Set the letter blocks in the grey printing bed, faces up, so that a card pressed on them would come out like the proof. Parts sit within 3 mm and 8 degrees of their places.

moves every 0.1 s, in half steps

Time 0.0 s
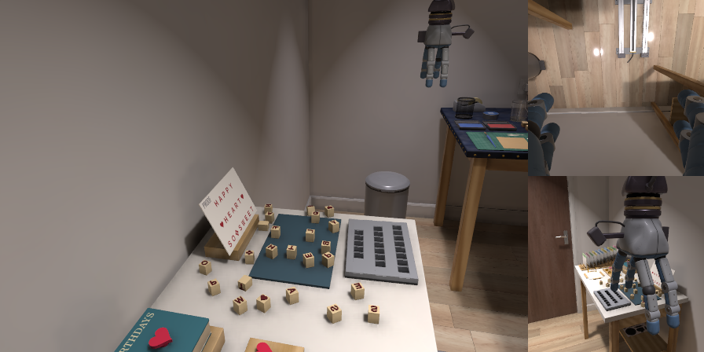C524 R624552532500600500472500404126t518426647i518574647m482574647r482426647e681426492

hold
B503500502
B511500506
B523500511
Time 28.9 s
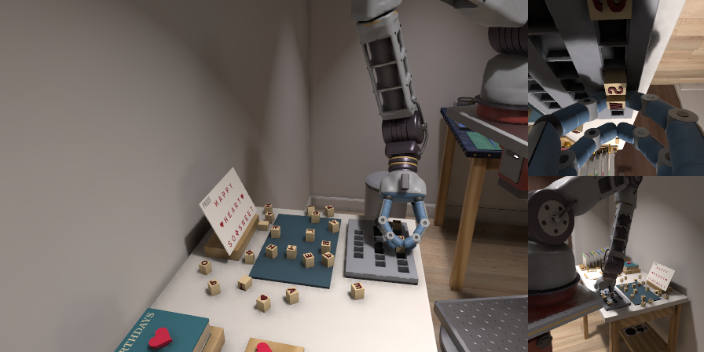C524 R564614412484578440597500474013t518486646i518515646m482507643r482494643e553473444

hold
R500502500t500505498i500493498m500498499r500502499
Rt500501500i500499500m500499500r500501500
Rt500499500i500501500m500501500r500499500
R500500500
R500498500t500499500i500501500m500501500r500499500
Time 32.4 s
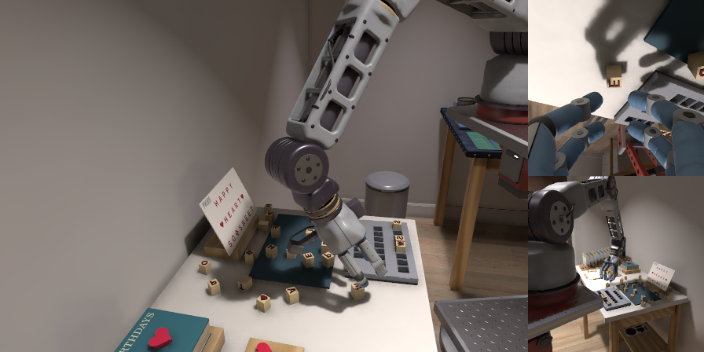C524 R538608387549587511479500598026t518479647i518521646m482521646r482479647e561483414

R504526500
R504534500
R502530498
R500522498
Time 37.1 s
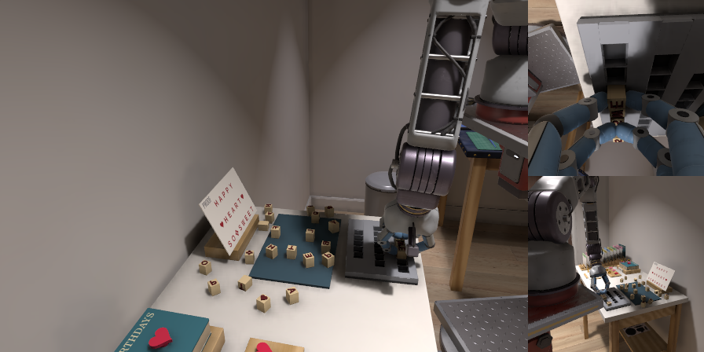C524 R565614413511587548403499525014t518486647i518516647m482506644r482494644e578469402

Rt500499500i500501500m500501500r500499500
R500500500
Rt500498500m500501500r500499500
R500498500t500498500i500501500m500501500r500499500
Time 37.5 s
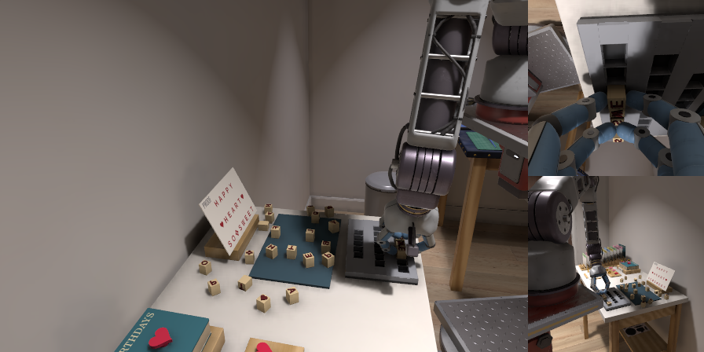C524 R565614413511587548403499525017t518484647i518517647m482508644r482492644e578469402

R500490500t500495499i500505499m500505500r500495500
R500480500t500494499m500510501r500490501
R500472500t500496500i500504500m500510502r500490502
R498470502500502500500i500501501m500508502r500492502
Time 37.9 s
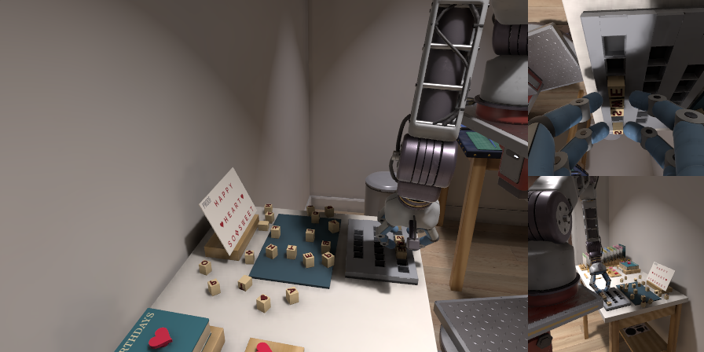C524 R565610413511587548403499525027t518479646i518522646m482517645r482483645e579466403

R494476508500514500500i500499501
R487486518504528498500m500503501r500497501
R475490533506550496500i500499500
R466490545508570494500
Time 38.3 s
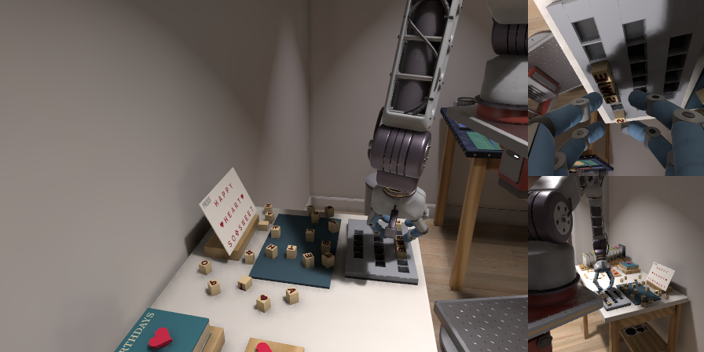C524 R562607418525585546413499549026t518479646i518521647m482520646r482480647e575465408

R458488557510584494500
R454488562510592490500
R452490564508594488500
R448494564506594488500
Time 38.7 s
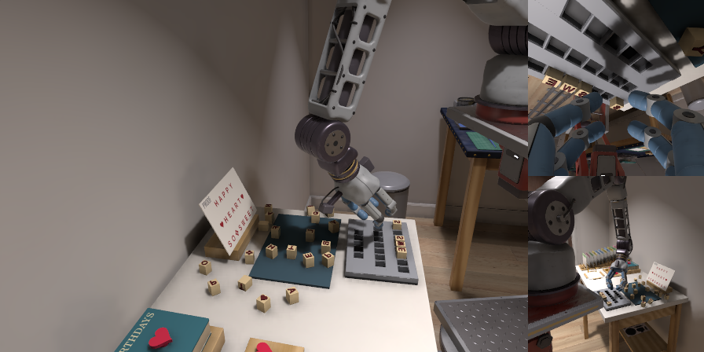C524 R554604429555580525459500591026t518479647i518521647m482521646r482479647e560469427

R450496564504594488500
R448498566502594486500
R448500566498594486500
R448502568496594488500
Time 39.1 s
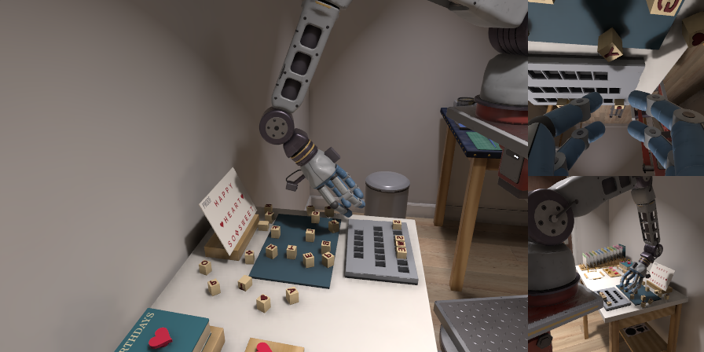C524 R543604441565574483525500597026t518479646i518521647m482521646r482479647e550475453

R450504568494594488500
R450508568494592488500
R450510570492592490500
R452510570490592492500
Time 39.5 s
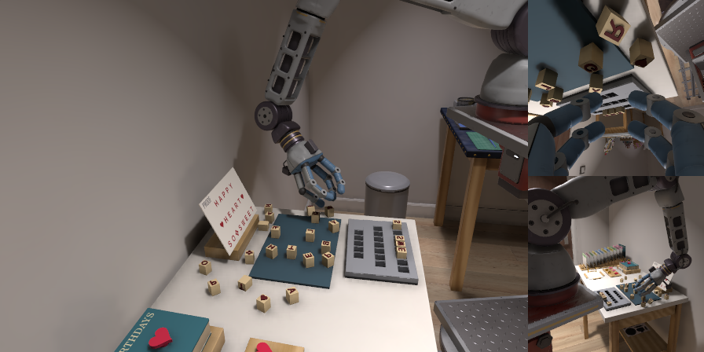C524 R532605454545567442579500562026t518479646i518521647m482521646r482479647e547479480

R456512566488588494500
R462512555490578496500
R471510543494558500500
R481508529496540500500
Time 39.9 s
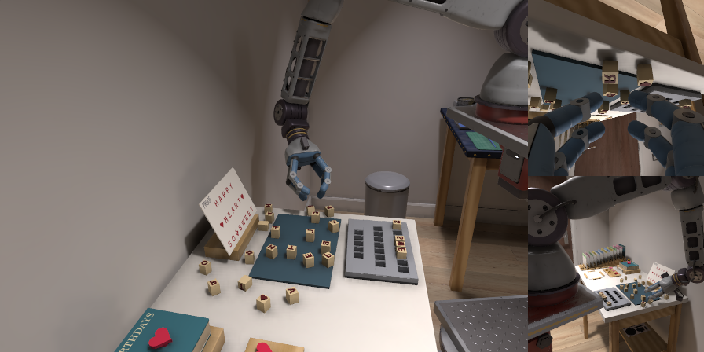C524 R524607464513562423599501517026t518479646i518521647m482521646r482479647e551481499

R490504514496520500500
R496502504498508500500
hold
hold
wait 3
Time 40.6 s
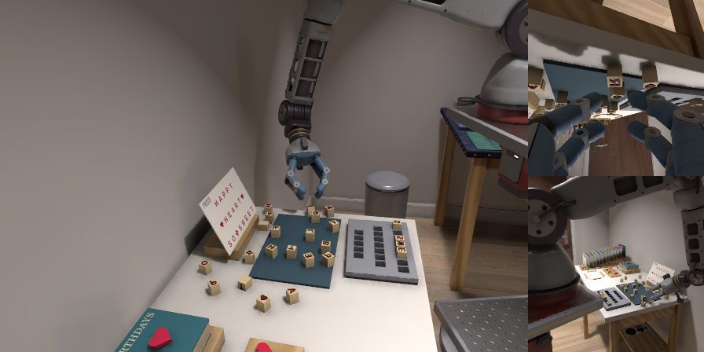C524 R523607465508561421599501511026t518479646i518521647m482521646r482479647e552481502

R502500498
hold
hold
hold
R500510496498500500500
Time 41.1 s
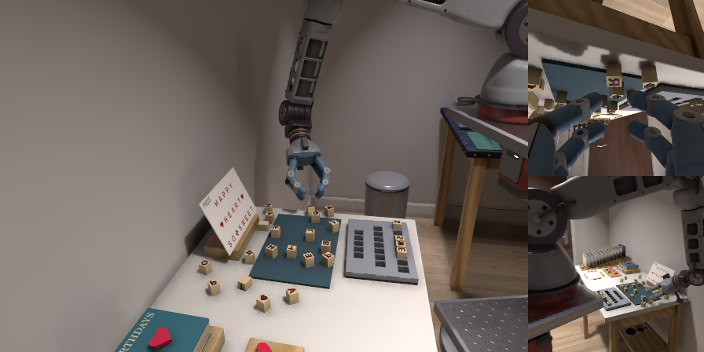C524 R524607465508561421599501511026t518479646i518521647m482521646r482479647e552481502

R500522490496500498500
R500530488
R500528488
R502524490
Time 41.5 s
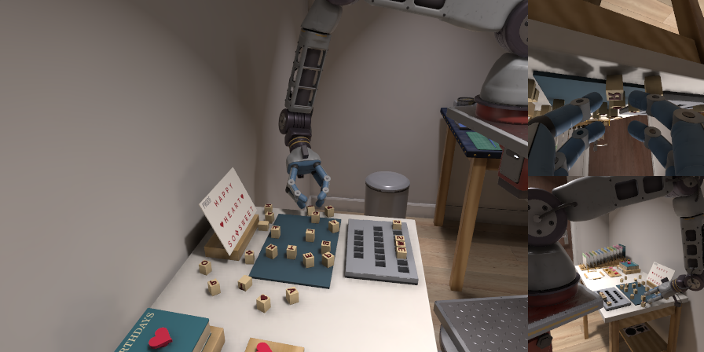C524 R524613462509560420599500511026t518479646i518521647m482521646r482479647e550486501

R502518492
hold
hold
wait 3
R498502500t501503500i500496500m500497500r500503500
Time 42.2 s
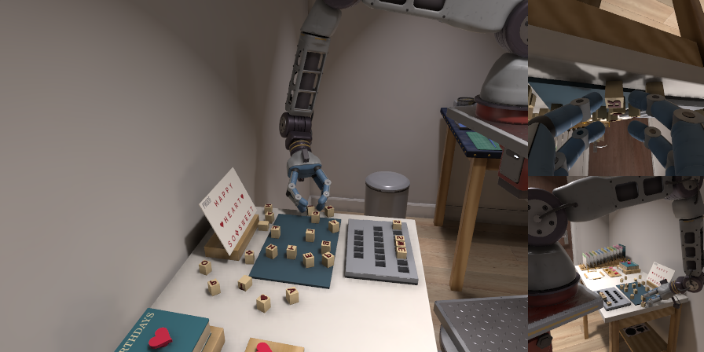C524 R524614462508560420599500511026t518479646i518521647m482521646r482479647e549488501

R498502502500502500500t501505500i500494500m500495500r500505500
Rr500505500
R500498502t500505500i500494500m500495500r500505500
Rt500501500i500498500m500499500r500501500
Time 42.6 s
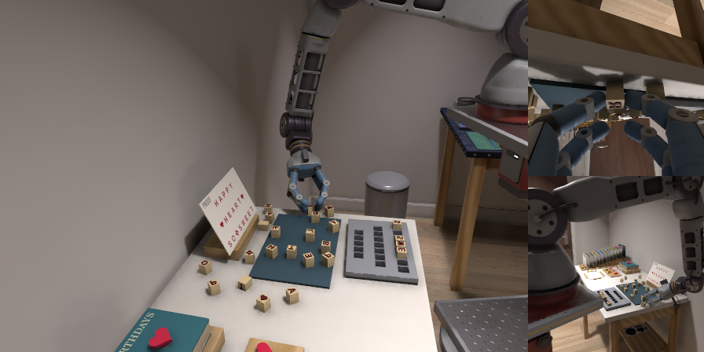C524 R524615462508560420600500510016t519484647i518516647m482516646r482484647e549488501

R500494500t500504498i500493497m500495498r500505498
R500484500t500507497i500488495m500491496r500510496
R500470500t500509496i500486494m500489495r500512495
R500458500i500488495m500492497
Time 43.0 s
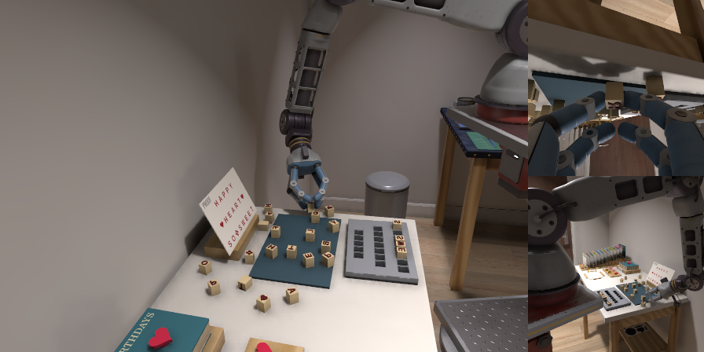C524 R524612462508560420600500510013t519484646i518514646m482508643r482493643e550485501

R500454498500498500500t500509497i500487495m500495498
R504468492502486500500
R511484482504470500500m500496499
R519490467506448502500
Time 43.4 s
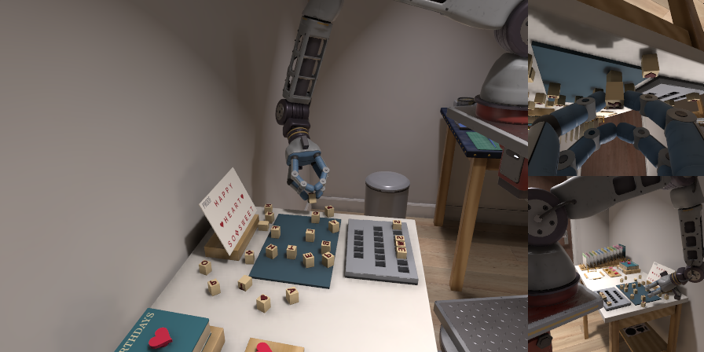C524 R525605460515561422598500519013t519485646i518514646m482507643r482494643e551480498

R524488455510430504500
R530488445512416506500
R536488443510408508500
R538490441508406510500
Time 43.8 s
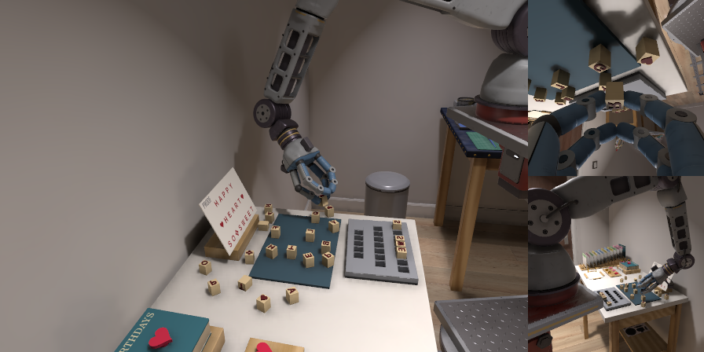C524 R532603451550567446573501568013t519485646i518514646m482507643r482494643e547479479

R538492441508406510500
R538496441506404512500
R540498443504404514500
R540500443502406514500
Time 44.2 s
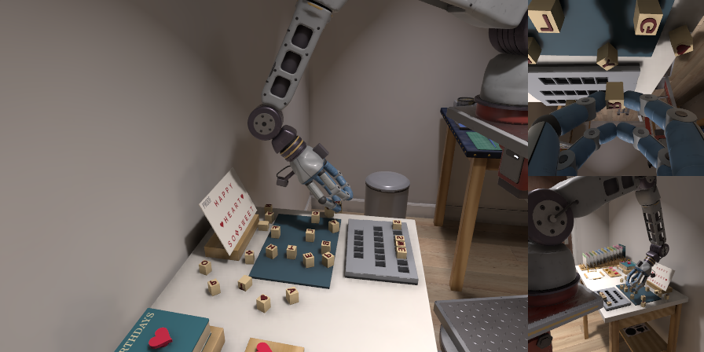C524 R540602440566574489515501599013t519485646i518514646m482507643r482494643e549476454

R540500443500406514500
R540504445498404512500
R538506447494404512500
R536510447492406510500
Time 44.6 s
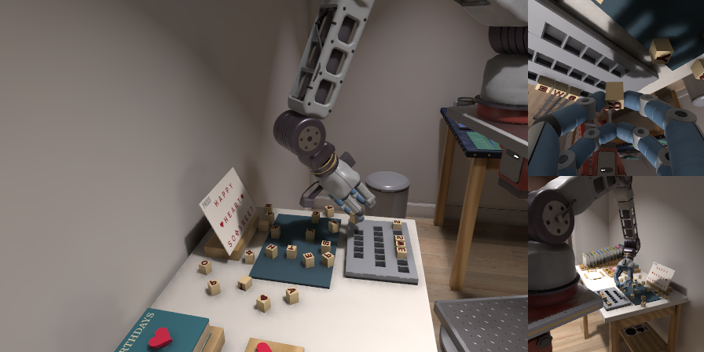C524 R548603431552580530450500587013t519485646i518514646m482507643r482494643e559470430

R534510447490408510500
R532512451490414508500
R529512457490424506500
R521510467492442504500
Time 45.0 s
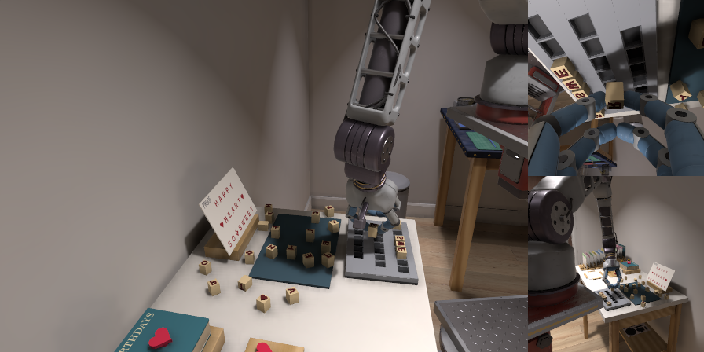C524 R553605421523585547409500542013t519485646i518514646m482507643r482494643e571466413

R515508477494460502500
R506504490496480502500
hold
R500500500500500500500
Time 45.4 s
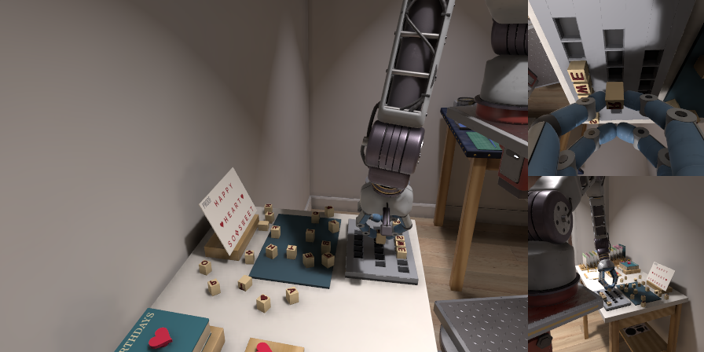C524 R555606418512587548403500524013t519485646i518514646m482507643r482494643e575464410

hold
R500500500502500500500
R498506500508500498500
R498514500512498496500
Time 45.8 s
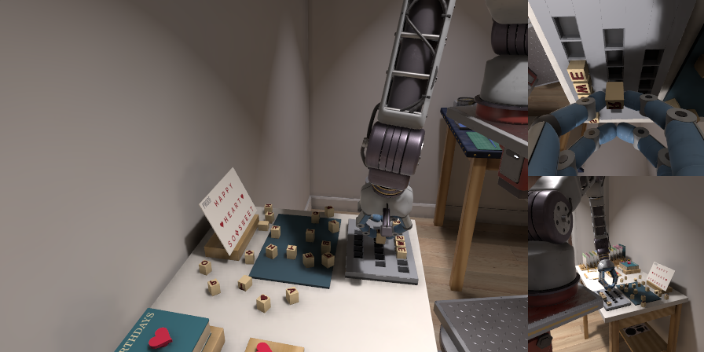C524 R555607418513586550403500524013t519485646i518514646m482507643r482494643e575465409

R498522500510498496500
R500524500
R500524500
R500520500
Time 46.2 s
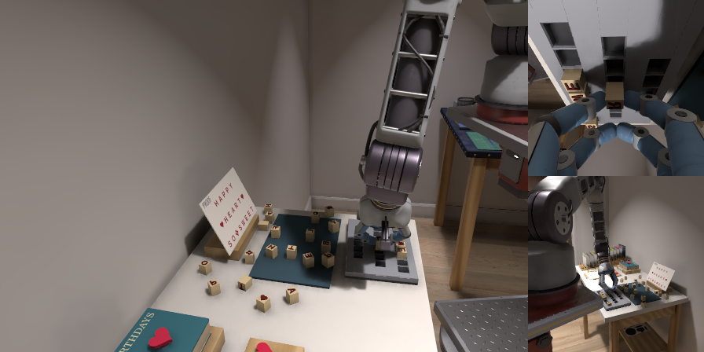C524 R555611418514583554403501524013t519485646i518514646m482507643r482494643e573471406

R500516500
R500514500
hold
hold
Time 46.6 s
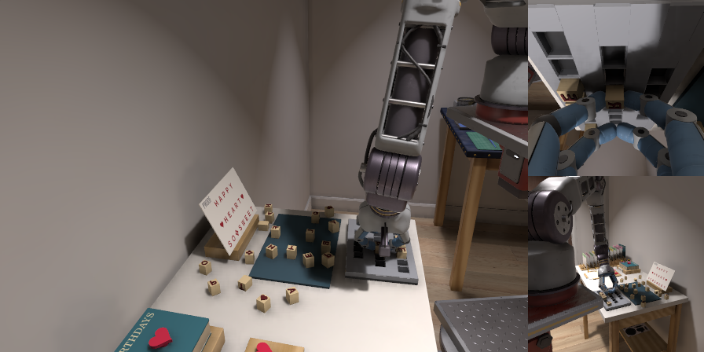C524 R555614418514583554403501524013t519485646i518514646m482507643r482494643e572473406

hold
R500502500t500505498i500494498m500498499r500502499
Rt500499500i500499500m500499500r500501500
Ri500501500m500501500r500499500
R500500500
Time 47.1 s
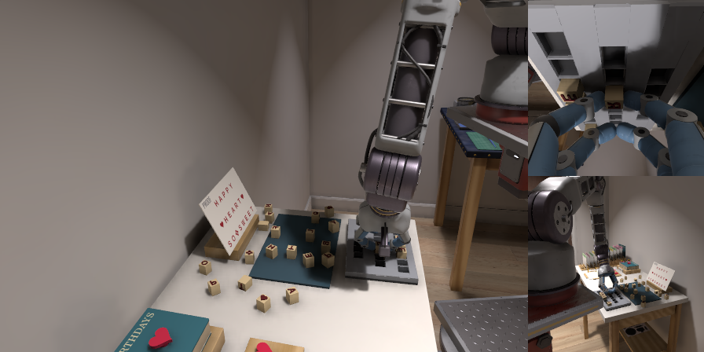C524 R555614418514583554403501524016t519483646i518515646m482507644r482493643e572473406

Rt500499500i500502500m500501500r500499500
R500498500m500502500r500499500
R500490500t500495500i500505500m500505500r500496500
R500480500t500496500m500504500r500496500
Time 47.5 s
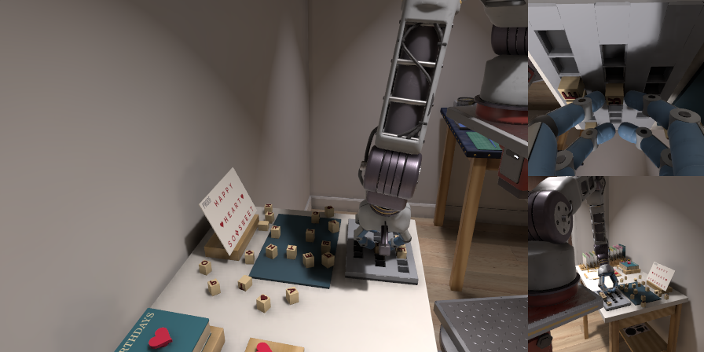C524 R555613418514583554403501524022t519480646i518518646m482510643r482490643e572473406

R500472500t500498500m500507502r500492502
R498468500m500508502r500492502
R486466496500488500500i500501500m500507502r500492502
R466466491498474500500m500505501
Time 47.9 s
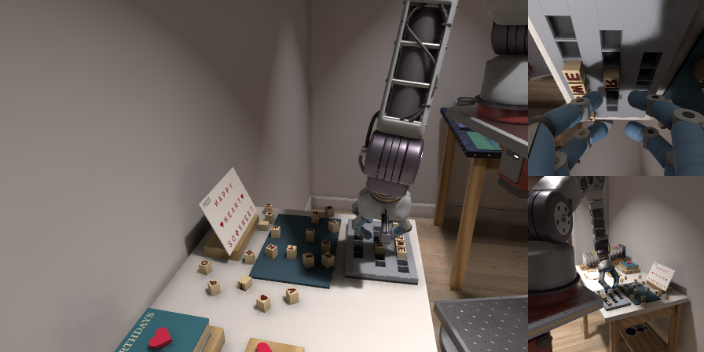C524 R553606418511583554402501518026t519479646i518521646m482518646r482482645e574468407

R437456480498452500500m500503501r500497501
R409446471496434500500r500498501
R389442462494420500500
R376446458494414500500
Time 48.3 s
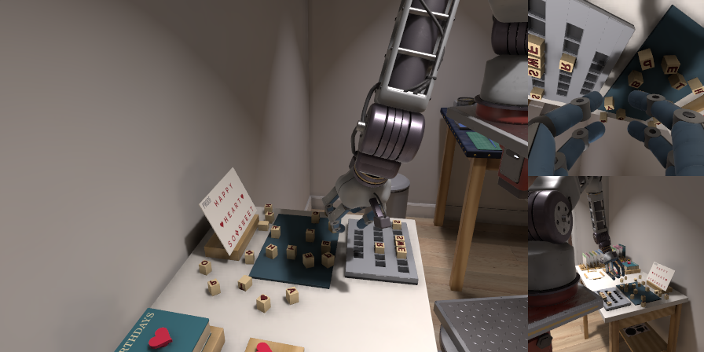C524 R533596412486585550404501472026t519479646i518521646m482520646r482479646e577461409

R368454453494410498500
R364464449494410498500
R362474447494410496500
R364484447496412496500
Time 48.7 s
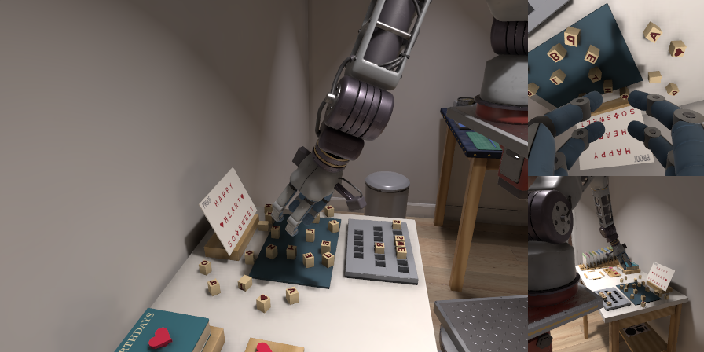C524 R505589401463588530439501421026t519479646i518521646m482520646r482479646e576458415

R372496452496418496500
R380504456496424496500
R395514464498432496500
R411522473498442498500
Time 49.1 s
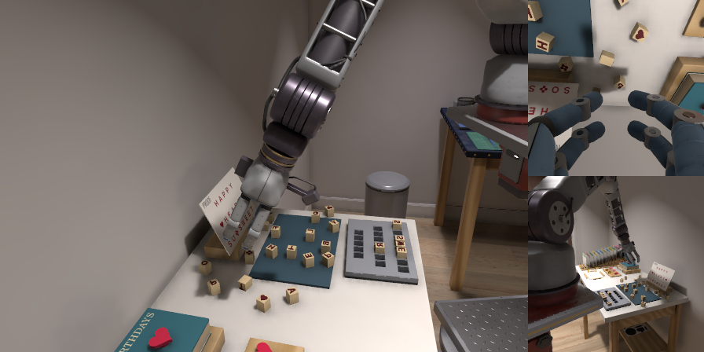C524 R482590392456589508486501401026t519479646i518521646m482520646r482479646e567465420

R425528481498448498500
R431530484498452498500
R440538490500454496500
R452550502500454496500
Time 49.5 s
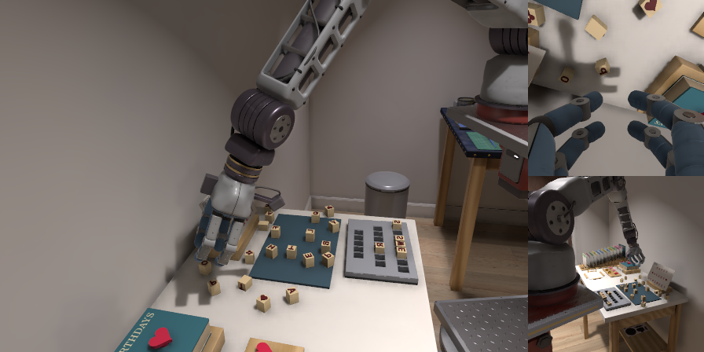C524 R469597389458591493519501402026t519479646i518521646m482520646r482479646e559475424

R462558511500452498500
R475556517500456498500
R489550518500462498500
R498534514500474500500
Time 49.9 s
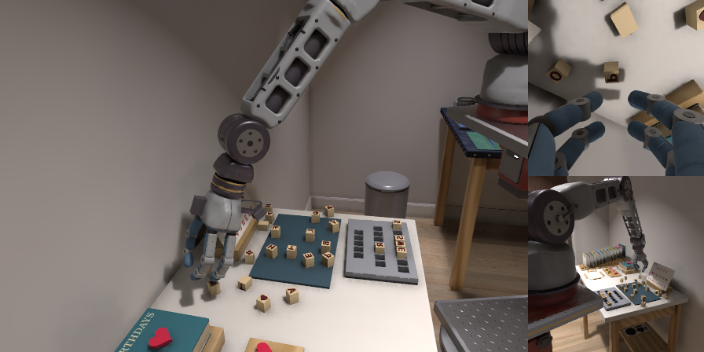C524 R465608392464591481546500411026t519479646i518521646m482520646r482479646e553486429

R500516508500488500500
hold
hold
R502502500
R502512502
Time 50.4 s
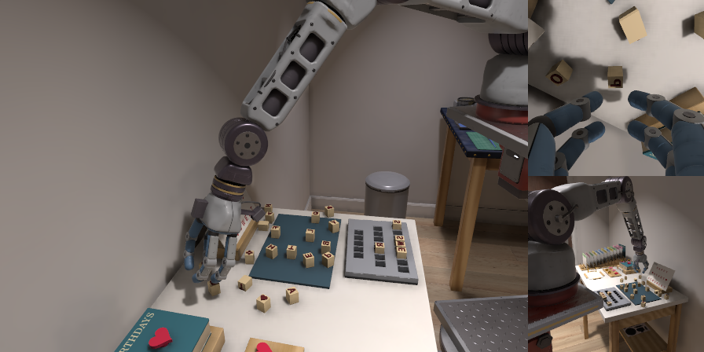C524 R465609392464591480548500412026t519479646i518521646m482520646r482479646e552487430

R502524502500502500500
R500534500
R500532498500502500500
R500526500
